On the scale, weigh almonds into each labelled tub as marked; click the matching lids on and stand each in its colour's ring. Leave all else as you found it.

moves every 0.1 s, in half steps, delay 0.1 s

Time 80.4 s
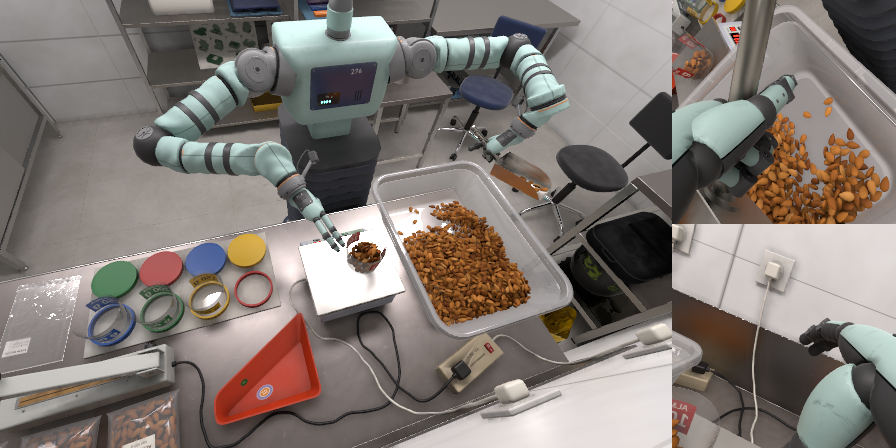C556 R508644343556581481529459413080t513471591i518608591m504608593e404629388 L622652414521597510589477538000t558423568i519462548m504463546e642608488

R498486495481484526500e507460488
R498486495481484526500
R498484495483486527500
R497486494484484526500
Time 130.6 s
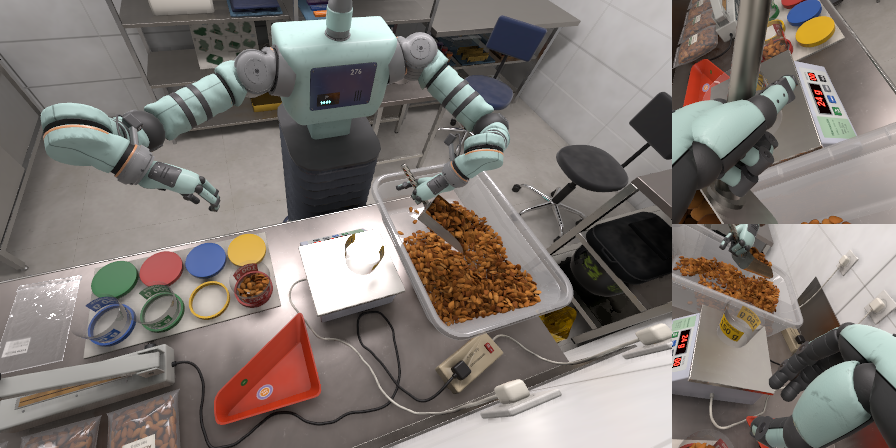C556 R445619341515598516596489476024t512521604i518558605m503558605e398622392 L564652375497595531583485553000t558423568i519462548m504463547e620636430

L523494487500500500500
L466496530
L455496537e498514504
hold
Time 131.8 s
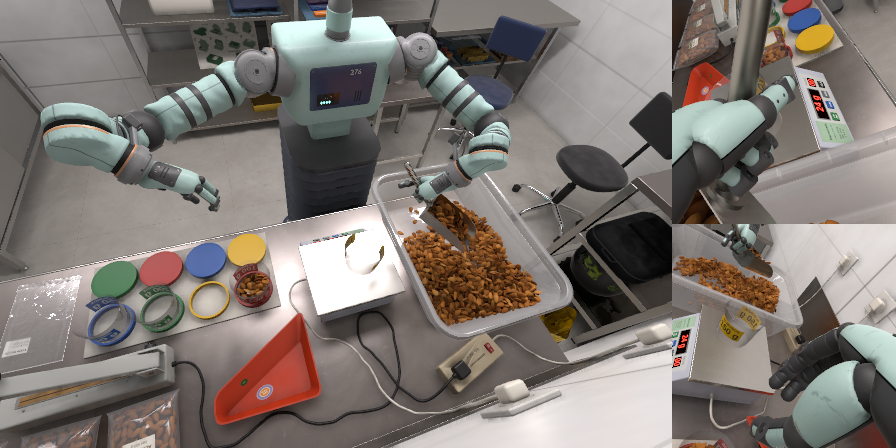C556 R445619341515598516596489476024t512521604i518558605m503558605e398622392 L564652376495594533583486553000t558423568i519462548m504463546e621635431

L500506504490500488500
L497516505481500476500
L497520505478500470500
L496520507478500470500
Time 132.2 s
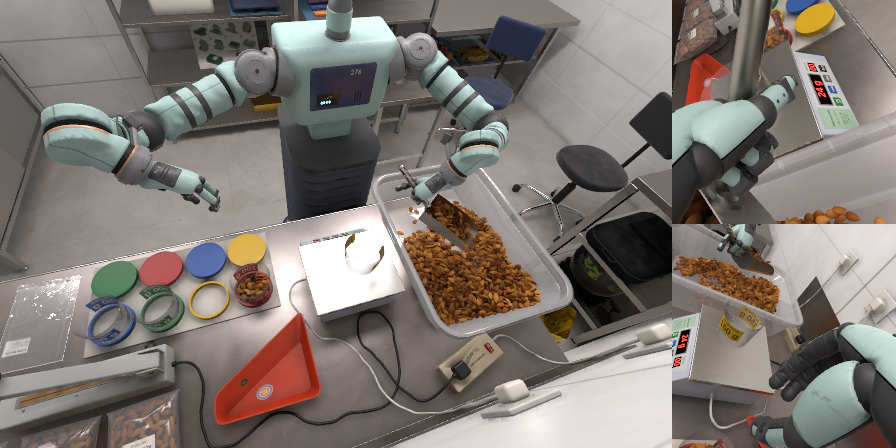C556 R445619341515598516596489476024t512521604i518558605m503558605e398622392 L564654376503596527582482554000t558423568i519462548m504463546e621636431

L496520507477500472500
L497520505477500472500
L499520506477500472500
L494518506477500474500e488516498
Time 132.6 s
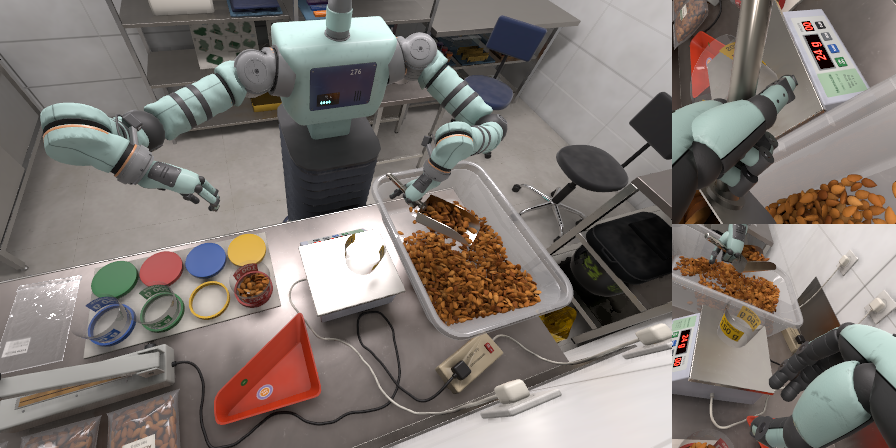C556 R445619341515598516596489476024t512521604i518558605m503558605e398622392 L564660376525596511577474558000t558423568i519462548m504463546e621637431

L473512504482500479500
L450506505488500484500
L426502503
L410496502
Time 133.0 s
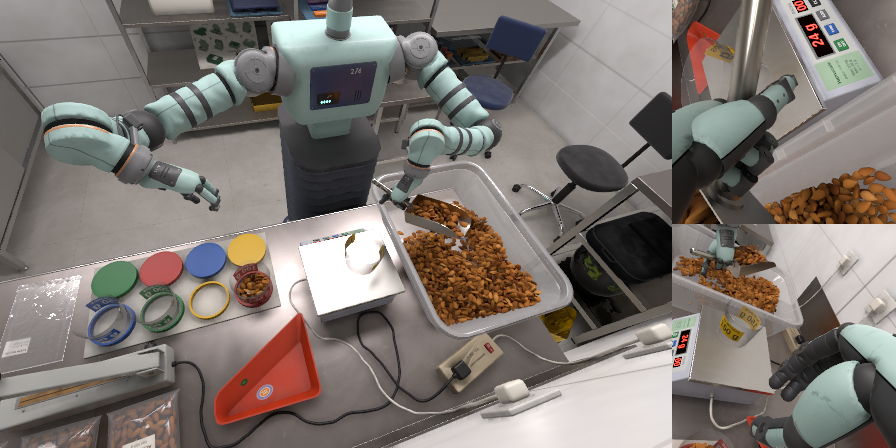C556 R445619341515598516596489476024t512521604i518558605m503558605e398622392 L556664377541591498572469562000t558423568i519462548m504463546e616639428

L405494504e435496447
L405494504e429498451
L405492504e427494454
L407492505
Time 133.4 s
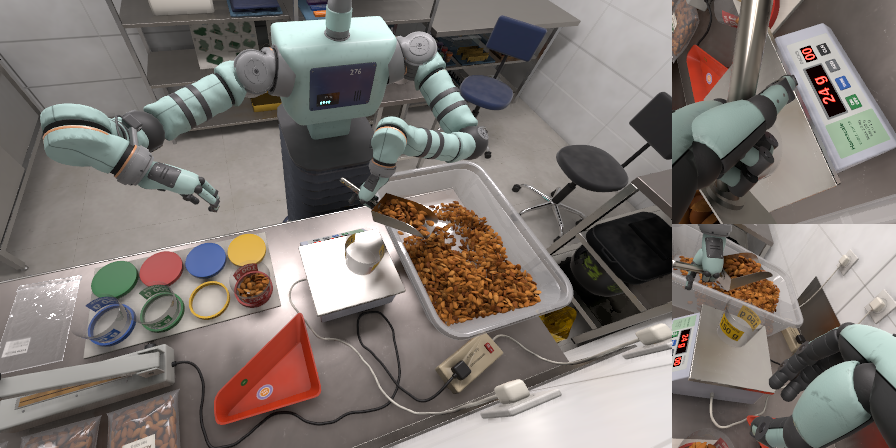C556 R445619341515598516596489476024t512521604i518558605m503558605e398622392 L535664376541591499572469562000t558423568i519462548m504463546e602637416

L407494505
L405494504
L405494504e415494477
L408492503
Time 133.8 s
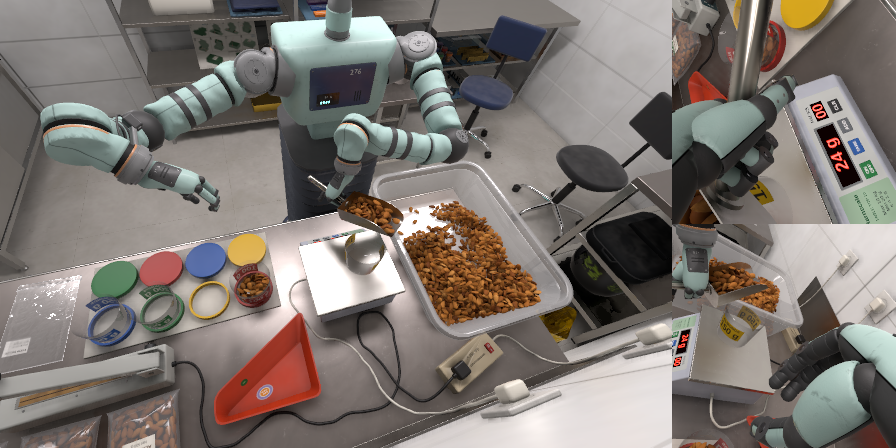C556 R445619341515598516596489476024t512521604i518558605m503558605e398622392 L514663376541591499572469562000t558423568i519462548m504463546e585633408

L421490503502500505500
L439488504505500512500
L467484503512500520500
L492482502516500525500
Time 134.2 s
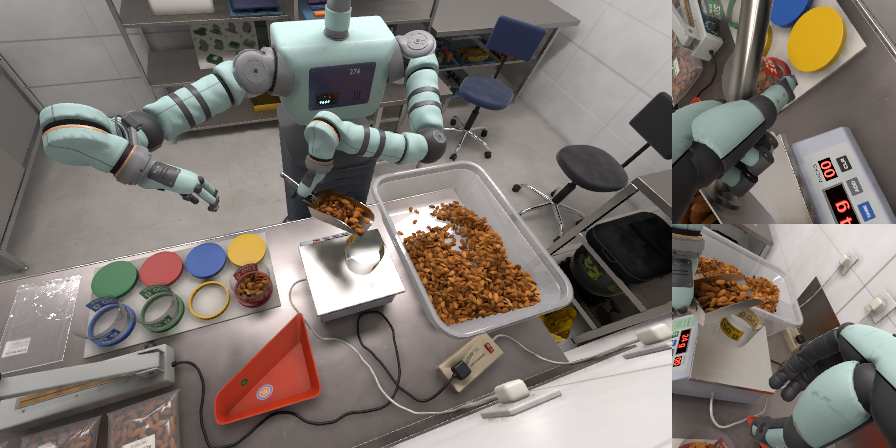C556 R445619341515598516596489476024t512521604i518558605m503558605e398622392 L497662377536593502573470561000t558423568i519462548m504463546e570632405

L504486502511500517500
hold
L501496503499500502500
hold
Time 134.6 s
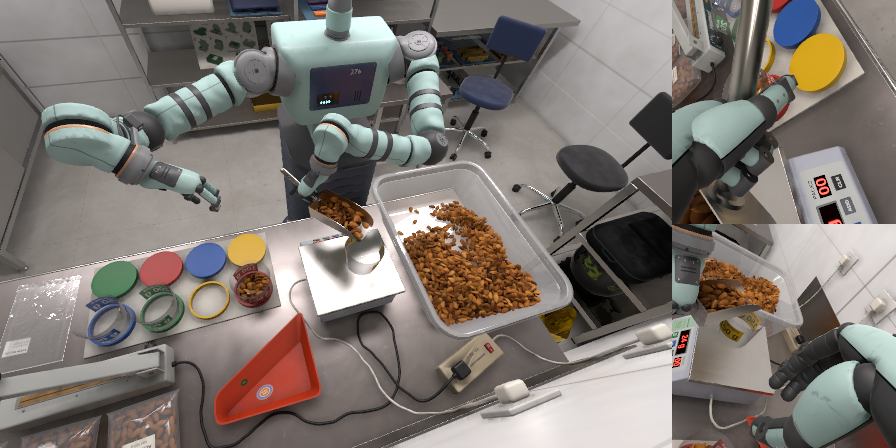C556 R445619341515598516596489476024t512521604i518558605m503558605e398622392 L497660377526596509576473559000t558423568i519462548m504463546e571634406

hold
hold
hold
hold
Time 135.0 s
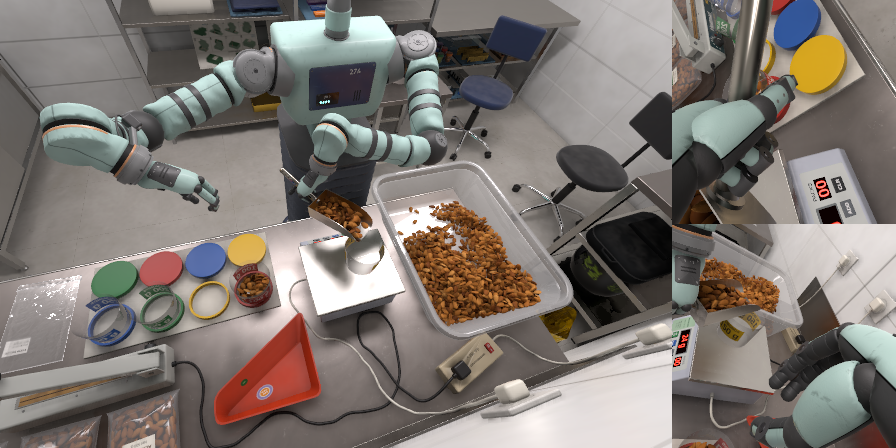C556 R445619341515598516596489476024t512521604i518558605m503558605e398622392 L497661377526596509576474559000t558423568i519462548m504463546e571634406

hold
L504484500506502510500
L509472496512502520500
L512468495515500524500e527494501
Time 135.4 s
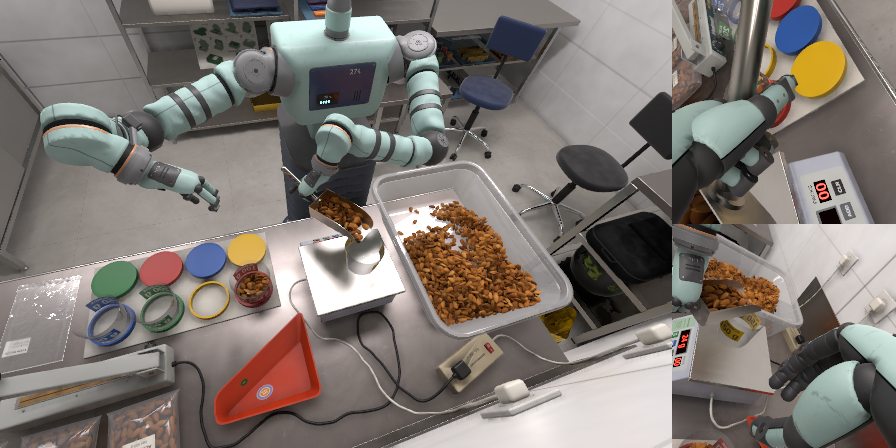C556 R445619341515598516596489476024t512521604i518558605m503558605e398622392 L497659376521597513578476557000t558423568i519462548m504463546e572635406

L512468495515500524500e530482498
L510468494516500525500e530484500
L509468496516500525500e521496502
L509470496515502524500e521498502
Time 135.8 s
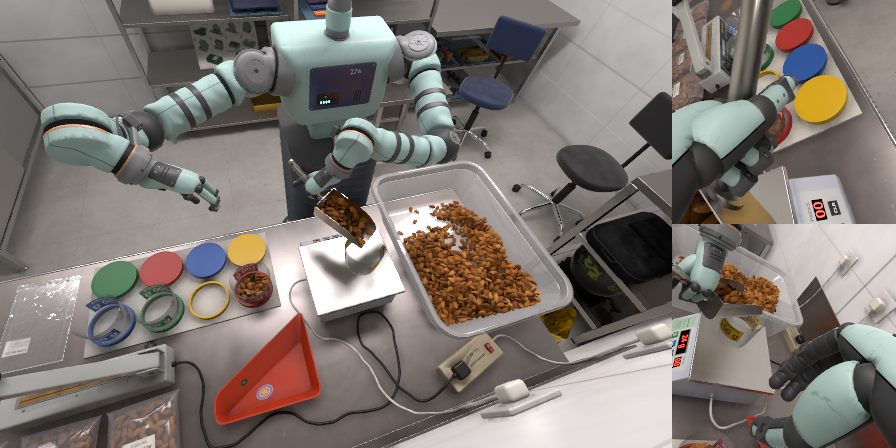C556 R445619341515598516596489476024t512521604i518558605m503558605e398622392 L499653375502597525582484555000t558423568i519462548m504463546e578633406

L507472495513502523500e520494501
L503480499509500514500e511494501
L494490508e500496500
L483496518e492498498
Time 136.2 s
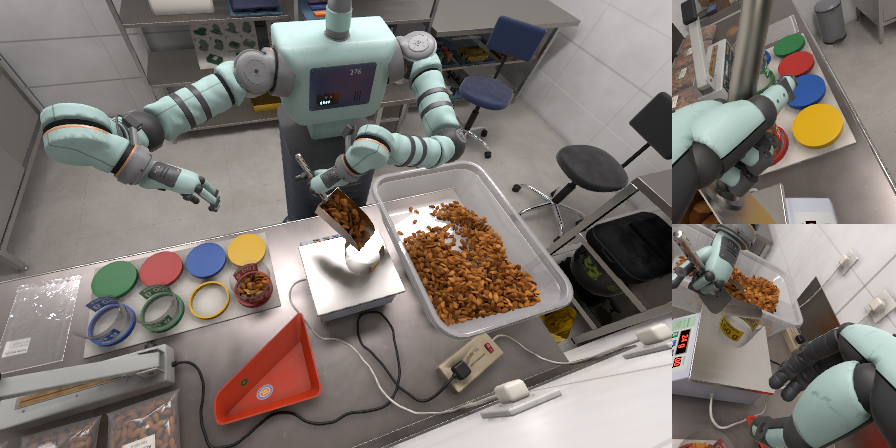C556 R445619341515598516596489476024t512521604i518558605m503558605e398622392 L499648374490594533584491553000t558423568i519462548m504463546e582632407

L481496519498500499500e489500499
L515496492e505502503
L546496468e520498504
L514496496
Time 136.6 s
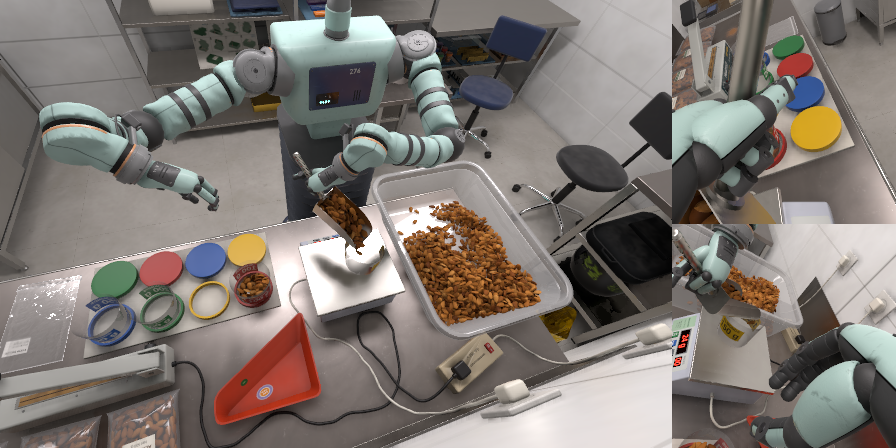C556 R445619341515598516596489476024t512521604i518558605m503558605e398622392 L499649374490594533584491553000t558423568i519462548m504463546e582632407

L469496529
L493496510
L532494478
L508494498
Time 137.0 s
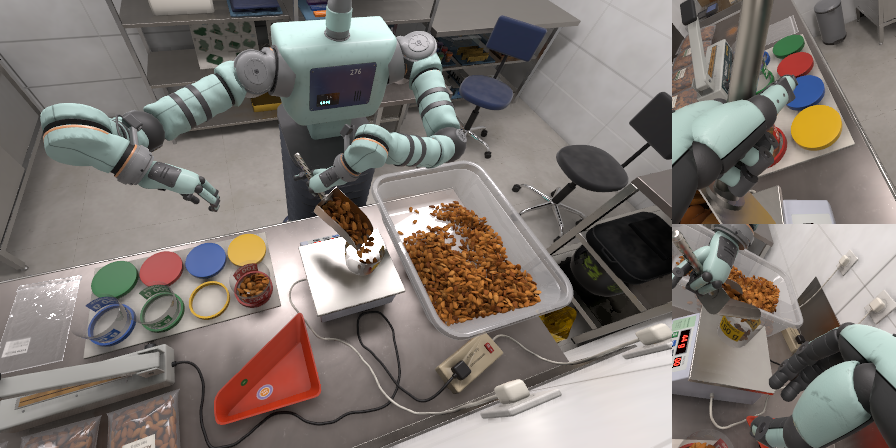C556 R445619341515598516596489476024t512521604i518558605m503558605e398622392 L498649375490594533584491553000t558423568i519462548m504463546e582631407

L471496530
L495496509
L536496476
L509496496
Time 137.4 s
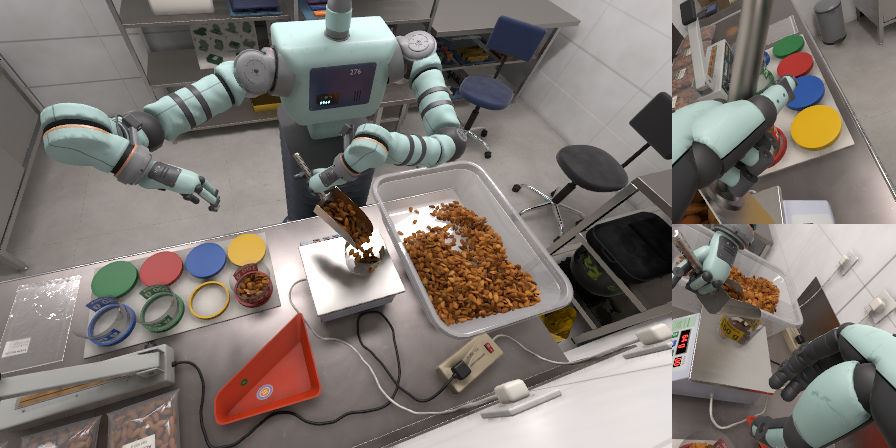C556 R445619341515598516596489476024t512521604i518558605m503558605e398622392 L499649374490594533584491553000t558423568i519462548m504463546e583631407

L462496534
L461496536
hold
hold
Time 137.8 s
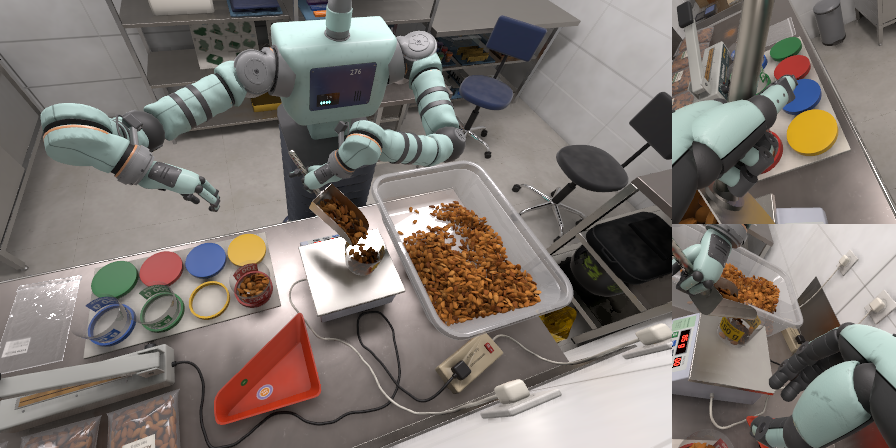C556 R445619341515598516596489476024t512521604i518558605m503558605e398622392 L495649377490594533584491553000t558423568i519462548m504463546e581631406

L504496502
hold
hold
hold
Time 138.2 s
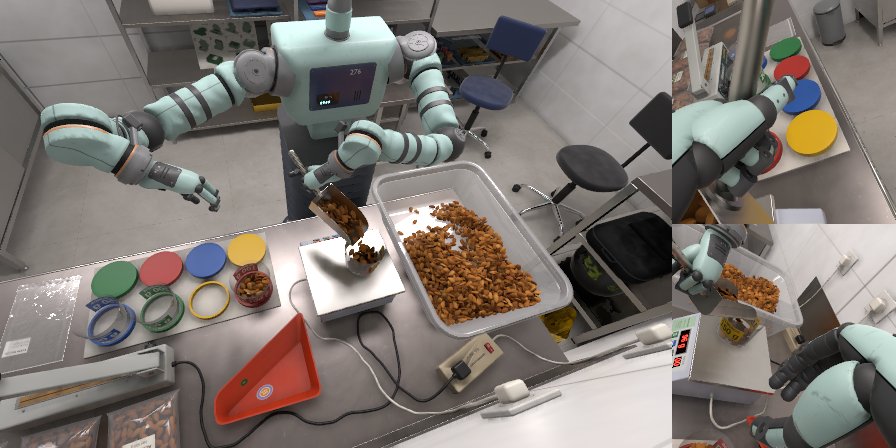C556 R445619341515598516596489476024t512521604i518558605m503558605e398622392 L495649377490594533584491553000t558423568i519462548m504463546e581631406

hold
L503496504
hold
hold
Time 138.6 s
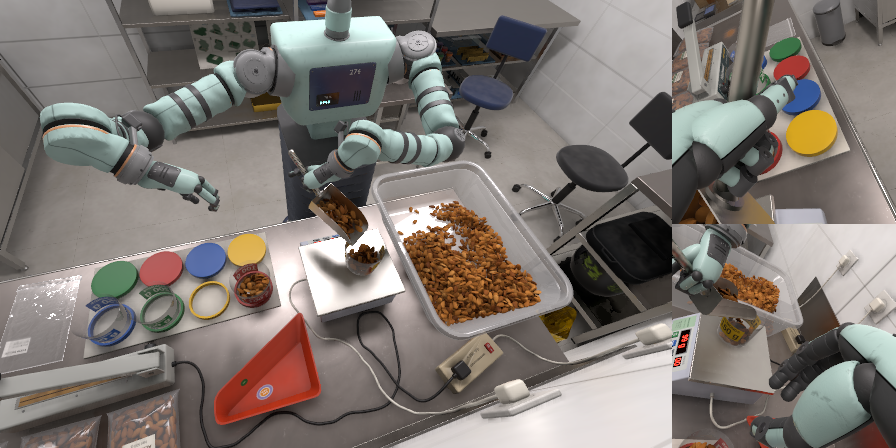C556 R445619341515598516596489476024t512521604i518558605m503558605e398622392 L495649377490594533584491553000t558423568i519462548m504463546e581631406

hold
hold
hold
hold
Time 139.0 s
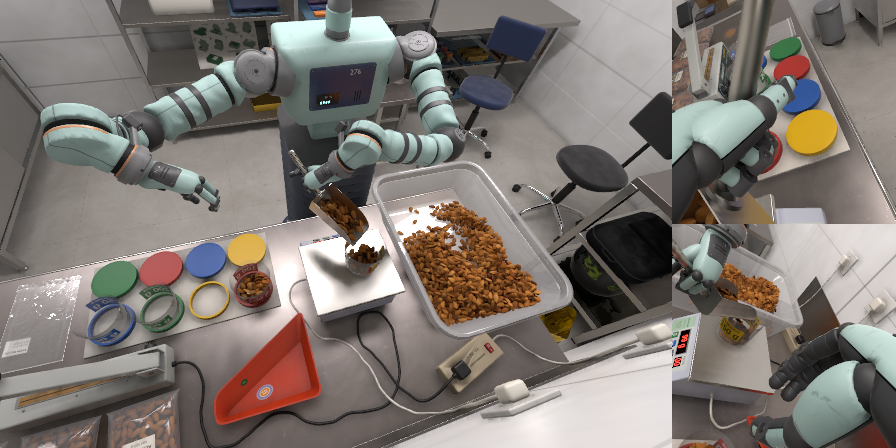C556 R445619341515598516596489476024t512521604i518558605m503558605e398622392 L495649377490594533584491553000t558423568i519462548m504463546e581631406

hold
L535494478e509506505
L555494461e519508508
L514496494e502502501
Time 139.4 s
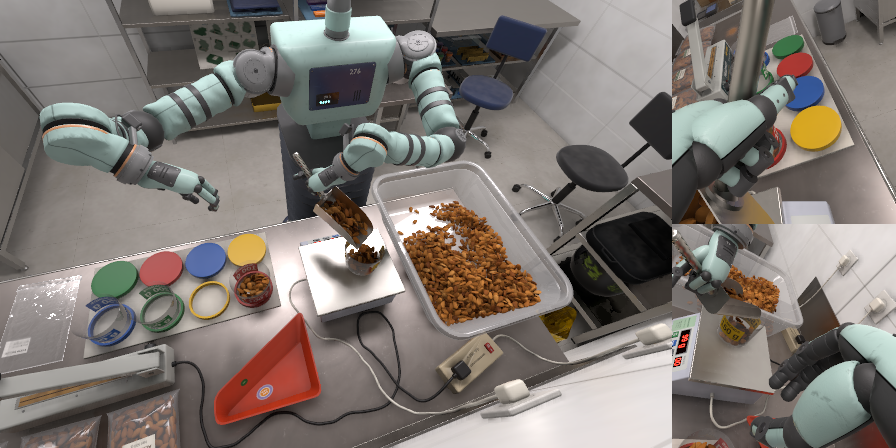C556 R445619341515598516596489476024t512521604i518558605m503558605e398622392 L498649375490594533584490553000t558423568i519462548m504463546e582631407

L468498530e484498496
L491496509
L533496477
L510496498
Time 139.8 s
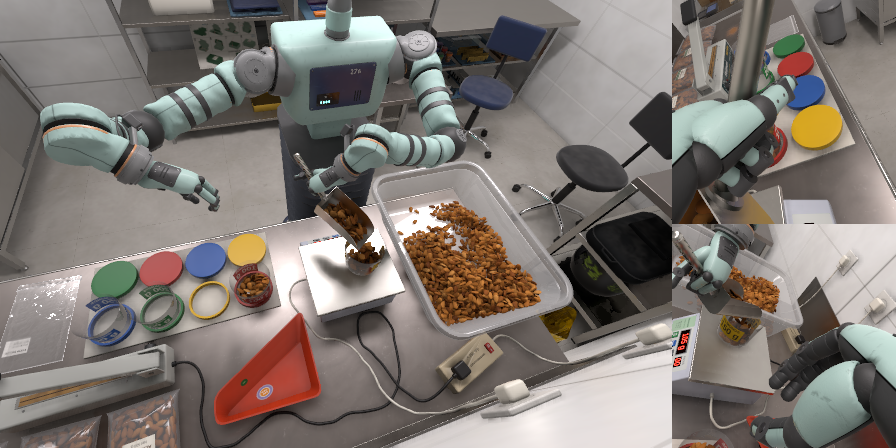C556 R445619341515598516596489476024t512521604i518558605m503558605e398622392 L499649374490594533584491553000t558423568i519462548m504463546e582631407

L466496534
L463496535
hold
L497496505
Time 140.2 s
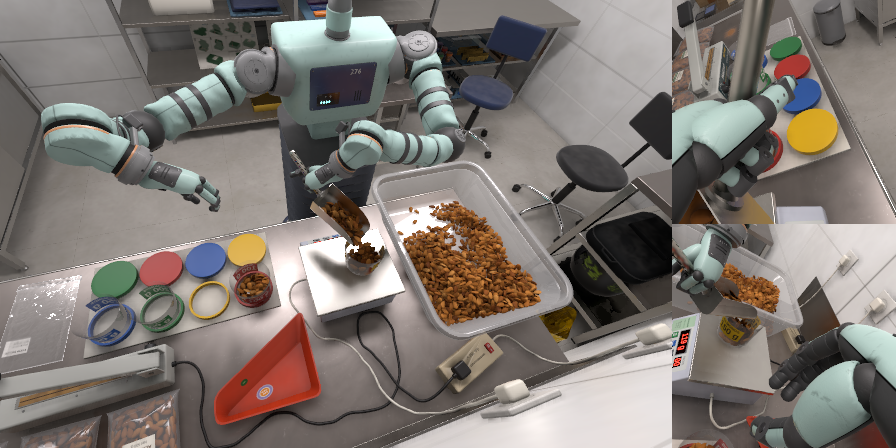C556 R445619341515598516596489476024t512521604i518558605m503558605e398622392 L495649377490594533584491553000t558423568i519462548m504463546e581631406

hold
hold
hold
hold
